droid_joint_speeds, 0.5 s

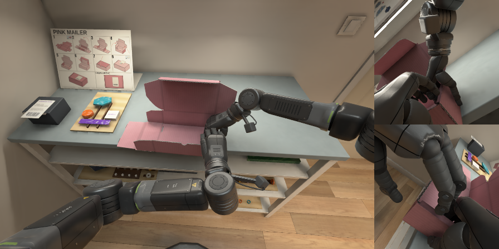R joints 85 33 -101 79 118 -51 -54, 498 -91 880, -4 -3 -100, 6 100 -3, 5, tips 15 35 125, 22 54 127, 4 55 125, -12 54 121, -27 53 109. L joints 42 4 -80 109 -30 -98 74, 431 -83 931, 57 0 -82, -82 -1 -57, 55, tips 15 -12 124, 21 -82 125, 4 -82 125, -13 -82 122, -27 -84 109. Torso joints 316. Base. Head 2 45. Camera 83 2 1408, 69 3 -72, 4 -100 0

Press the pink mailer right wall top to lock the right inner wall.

[0.00, 0.00, 0.00, 0.00, 0.00, 0.00, 0.00, 1.00, 0.001, -0.002, 0.002, 0.001, 0.005, 0.002, -0.001, 0.004, 0.003, -0.001, 0.002, 0.000, 0.000, 0.000, 0.000, -0.03, 0.01, -0.02, -0.04, -0.03, 0.04, 0.04, 0.43, 0.000, 0.000, 0.000, 0.000, 0.002, 0.001, 0.000, 0.000, 0.000, 0.000, 0.000, 0.000, 0.000, 0.000, 0.000, 0.000, 0.000, 0.000, 0.000, 0.00, 0.00]
